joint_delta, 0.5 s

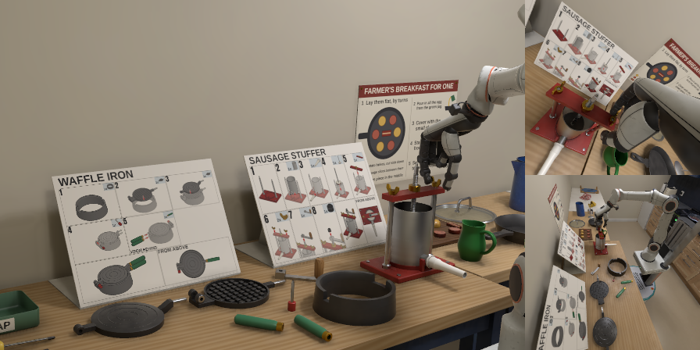R joints 37 1 99 9 60 -60, 557 -261 232, -1 1 -100, 100 -7 -1, 26, tips 21 34 177, 21 100 178, 9 62 105, -14 57 94, -30 55 84. Torso joints 445. Base. Camera -680 1251 691, 77 -59 -24, -60 -80 4

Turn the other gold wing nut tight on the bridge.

R533480522502492503501t500500500i499501500m500500500r500500500l500501499 B500500500
